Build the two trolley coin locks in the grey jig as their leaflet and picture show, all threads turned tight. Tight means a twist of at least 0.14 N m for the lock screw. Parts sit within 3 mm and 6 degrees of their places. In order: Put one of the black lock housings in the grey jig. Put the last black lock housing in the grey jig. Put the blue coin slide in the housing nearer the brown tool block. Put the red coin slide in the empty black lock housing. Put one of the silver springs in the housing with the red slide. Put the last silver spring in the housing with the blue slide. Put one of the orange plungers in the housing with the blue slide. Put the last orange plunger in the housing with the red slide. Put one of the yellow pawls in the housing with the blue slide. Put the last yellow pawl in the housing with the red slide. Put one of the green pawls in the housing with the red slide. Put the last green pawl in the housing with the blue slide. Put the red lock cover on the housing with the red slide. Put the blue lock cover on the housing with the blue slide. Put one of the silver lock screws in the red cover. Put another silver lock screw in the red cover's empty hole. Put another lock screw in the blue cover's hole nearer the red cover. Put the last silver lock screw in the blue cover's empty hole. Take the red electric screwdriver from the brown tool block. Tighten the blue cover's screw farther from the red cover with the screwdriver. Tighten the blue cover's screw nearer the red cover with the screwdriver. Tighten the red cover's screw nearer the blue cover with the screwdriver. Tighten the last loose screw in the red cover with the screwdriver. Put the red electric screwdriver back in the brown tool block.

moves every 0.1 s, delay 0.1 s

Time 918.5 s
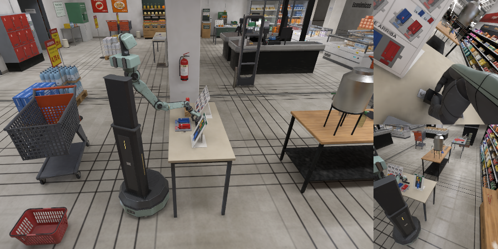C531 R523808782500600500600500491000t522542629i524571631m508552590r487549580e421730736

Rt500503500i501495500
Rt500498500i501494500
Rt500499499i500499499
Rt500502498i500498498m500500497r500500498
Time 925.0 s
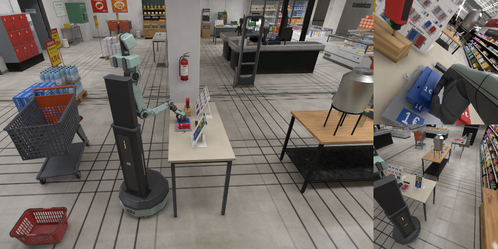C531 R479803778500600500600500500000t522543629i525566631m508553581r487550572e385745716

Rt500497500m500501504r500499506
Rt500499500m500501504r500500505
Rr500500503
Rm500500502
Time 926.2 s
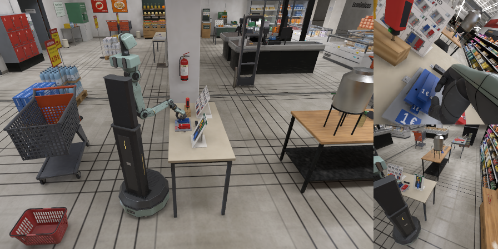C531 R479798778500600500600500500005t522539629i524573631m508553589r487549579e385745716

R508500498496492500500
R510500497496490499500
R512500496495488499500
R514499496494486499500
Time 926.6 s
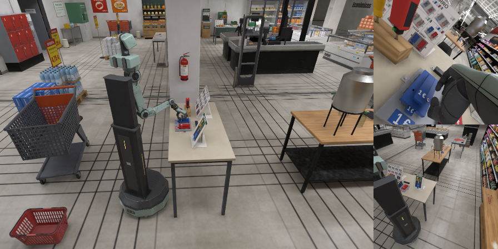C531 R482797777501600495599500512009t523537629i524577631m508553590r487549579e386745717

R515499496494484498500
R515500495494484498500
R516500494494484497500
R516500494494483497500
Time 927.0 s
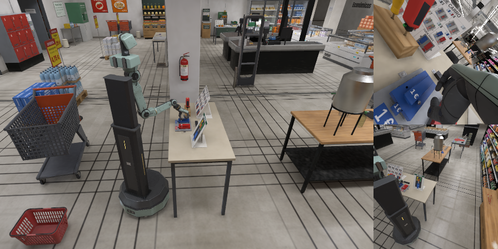C531 R489797775505599486594500534009t523536629i524577631m508553590r487549579e389744718

R515500494494483497500
R515500494494483496500
R515500494494484495500
R515500494495484495500
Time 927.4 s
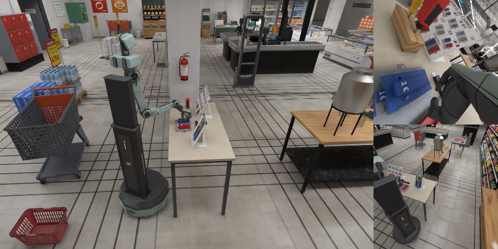C531 R497797772515597479582500558009t523536629i524577631m508553590r487549579e392744718

R515500495495483495500
R515500494495483495500
R515501493496484495500
R515501493497484494500
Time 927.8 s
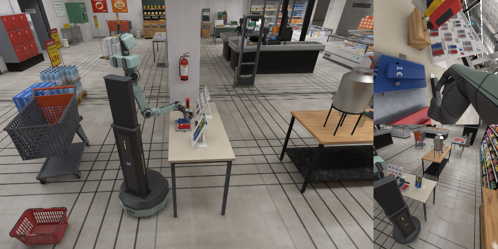C531 R504797769528593477564500577009t523536629i524577631m508553590r487549579e395743718

R514502493496483494500
R514503493496483494500
R514504493498485494500
R512505494498486494500
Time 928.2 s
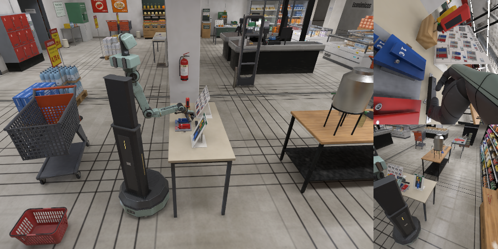C531 R511798766541589480542500591009t523536629i524577631m508553590r487549579e399742717

R510507494498487494500
R508507495499488495500
R505508497499489496500
R504508498499491496500
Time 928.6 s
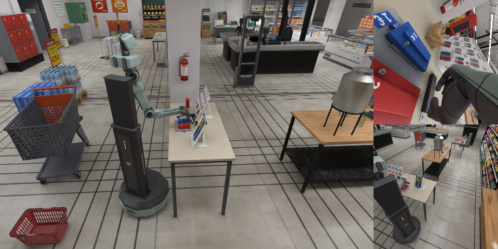C531 R516800764552585488523500597009t523536629i524577631m508553590r487549579e402742716

R502508499499493497500
R500507499500495498500
R499507499
R499507499500499500500
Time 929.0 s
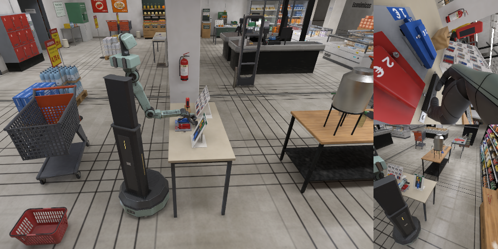C531 R518804764557582493512500599009t523536629i524577631m508553590r487549579e403741715

R500505500
hold
hold
hold
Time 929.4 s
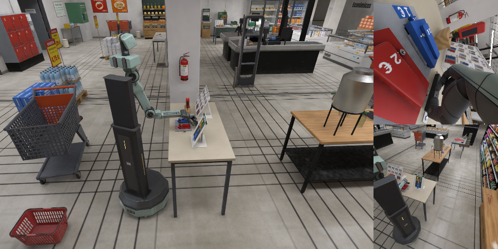C531 R518806764557582494511500599009t523536629i524577631m508553590r487549579e404741715

hold
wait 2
R498504500
R497509501
R498512501
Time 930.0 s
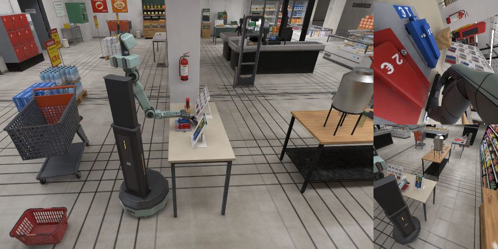C531 R517807764557582494511500599009t523536629i524577631m508553590r487549579e403741715

R499512500
R500510500
R500506500
hold
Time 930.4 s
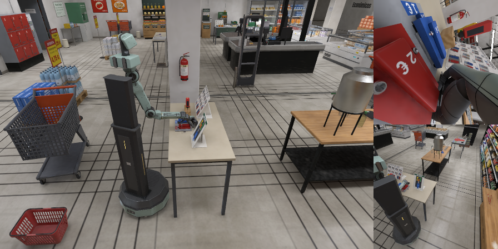C531 R517812764557582494511500599009t523536629i524577631m508553590r487549579e404741716

R500500500
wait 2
Rt500503500i500498500
Rt499506500i500494500
hold
Rt500502500i501494500
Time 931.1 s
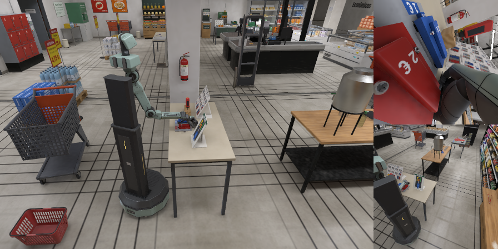C531 R517812764557582494511500599003t522540629i524573631m508553590r487549579e404741716

Rt500501500i501494500
Rt500501500i500494500
Rt500503500i500494500
Rt500504499
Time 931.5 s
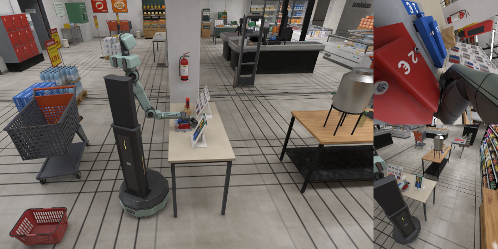C531 R517812764557582494511500599000t522542629i525567631m508553590r487549579e404741716

Rt500505499i500497499
Rt500501499
Rt501502499i501496498m500500498r500500499
Rt501503498i501495498m500499496r500500496
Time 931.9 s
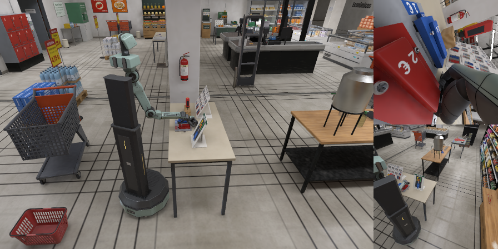C531 R517812764557582494511500599000t522546629i525564631m508553590r487549579e404741716

Rt501502499i501497499
Ri500498499m500500496r500500496
Rm500500497r500501497
Rm500501497
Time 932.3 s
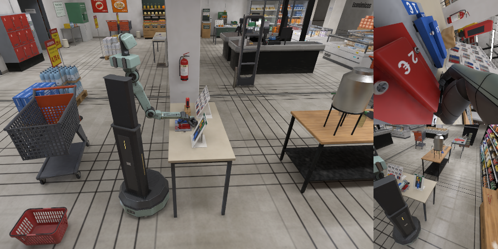C531 R517812764557582494511500599000t522545629i525562631m508552585r487549575e404741716

R500499500
R500497500
R500495500
R500495500
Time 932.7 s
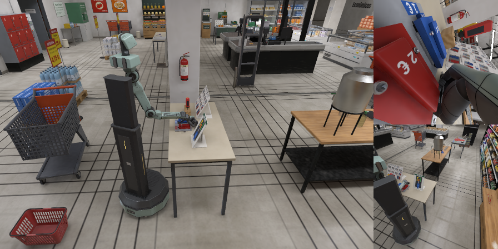C531 R517811764557582494511500599000t522545629i525562631m508553582r487550573e404741716

R500494500
R500492500
R500492500
R500493500
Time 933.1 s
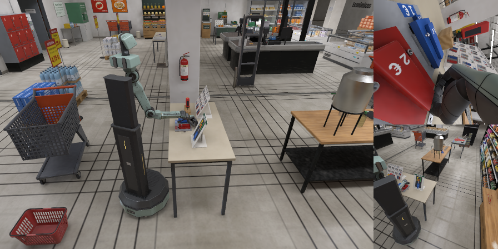C531 R517808764557582494511500599000t522545629i525562631m508553582r487550573e403741715

R500494500
R500495500
hold
R500499500
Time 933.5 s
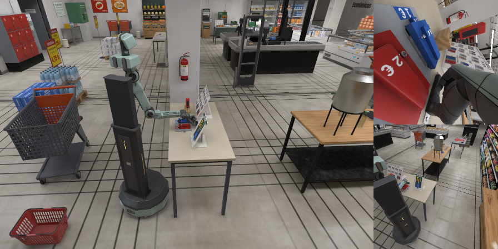C531 R517806764557582494511500599000t522545629i525562631m508553582r487550573e403741715

hold
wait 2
R500495500500501500500
R500491500500502500500
R500492501500505501500
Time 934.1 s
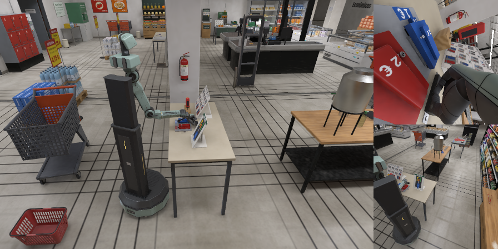C531 R517805764557582493512500599000t522545629i525562631m508553582r487550573e403742715

R500496501500509503500
R500497501501513504500
R501496502501515504500
R502495501501517503500
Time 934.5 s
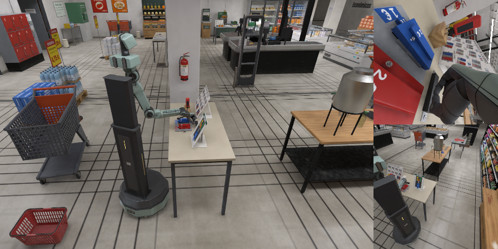C531 R517802764551585485528500596000t522545629i525562631m508553582r487550573e402742716

R502495501502517503500
R501496501502517504500m500500499r500500499
R502496501502518504500t500503498i500497498m500500498
R502496501502518504500t500504498m500500497r500501498
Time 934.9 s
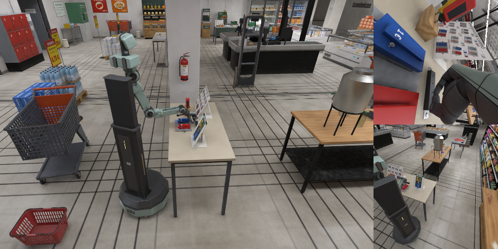C531 R517801764543587476549500587000t522545629i525562631m508553582r487550573e402742718

R502496501503517503500i501497498m500500497r500501497
R503496500503517503500i501496498m500500497
R503496500503518503500m500501497r500501497
R503496499503518503500
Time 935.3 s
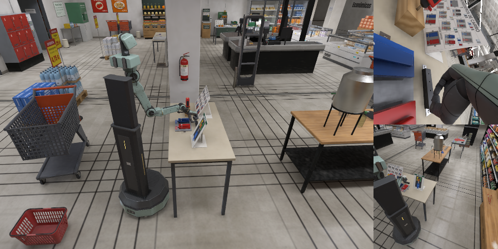C531 R518799764530591470570500571000t522545628i525562631m508553579r487551570e404741721

R503497499504517503500
R504498499504517502500
R504499498504518502500i500497498
R504499498504518502500t500503498
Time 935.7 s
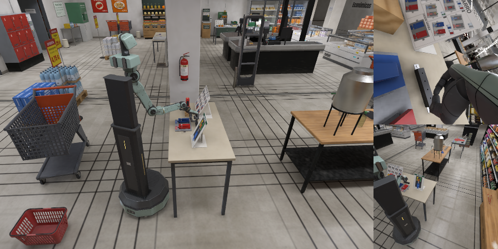C531 R519798763518593469587499549000t522545629i525562631m508554577r487551568e407739724

R504499499504517502500m500500501r500500501
R504499499504516501500t501504498
R504499498503516501500m500500499
R503500497503515501500m500500499r500500499
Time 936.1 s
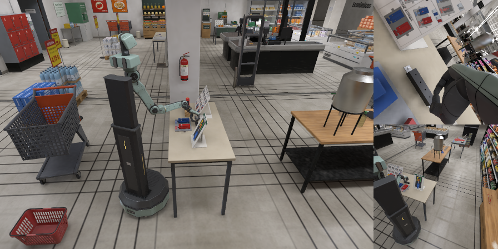C531 R520798763508596472597499525000t522545628i525562631m508554577r487551569e411737727

R503499498503513500500
R503499499503511500500
R502500499502509500500t500502499i500498499m500499501r500500501
R501500499502508500500m500499503r500499503
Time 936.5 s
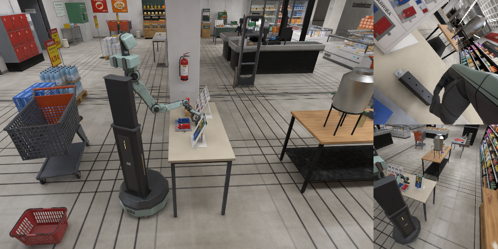C531 R521798762501597477600500502000t522545628i525562631m508554576r487551568e415735729

R501500499501506500500m500499504r500499504
R501500499501504500500m500500504r500499503
R501499500501503500500
R500499500500502500500
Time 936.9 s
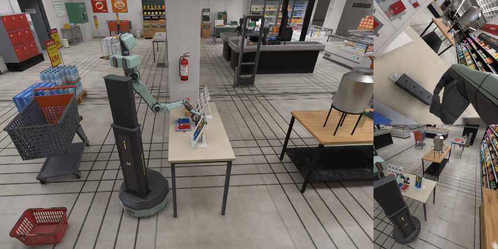C531 R522798761499598479600500494000t522545628i525562631m508553580r487550571e416734730

hold
R500500500500500500500
R500500500
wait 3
R496500496500503500500
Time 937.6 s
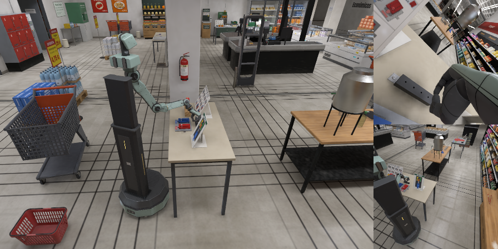C531 R522798761499598479600500492000t522545628i525562631m508553581r487550572e417734730

R493500491500506500500
R489500487499508500500
R485500482498510500500
R481500478498514501500
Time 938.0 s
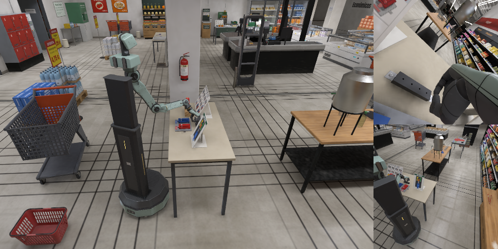C531 R519798758497598479599500485000t522545628i525562631m508553581r487550572e414735729

R478501474497517501500
R477500472497518501500t500503499
R476500470497518502500t501504498m500500499r500500499
R476500469497518502500i501497498m500500498r500500498
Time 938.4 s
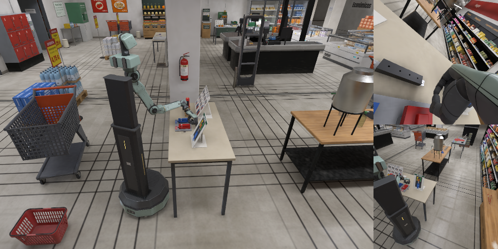C531 R509798747491597477592499462000t522545628i525562631m508553581r487550572e409738726

R475501469497519502500i501496498m500500497r500501497
R476501469498519502500m500500497
R476502469498519503500m500501497r500501498
R477504471497518503500
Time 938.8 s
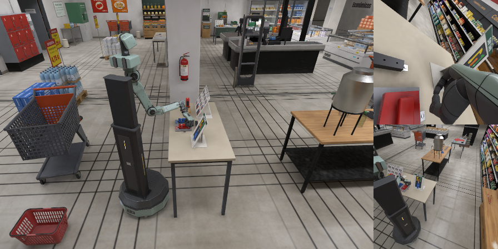C531 R498798733483596479578500437000t522545628i526562631m508553578r487551569e405740723

R478507473497517502500
R481510476498515502500
R485513480499514502500
R489515485499512502500i500497498
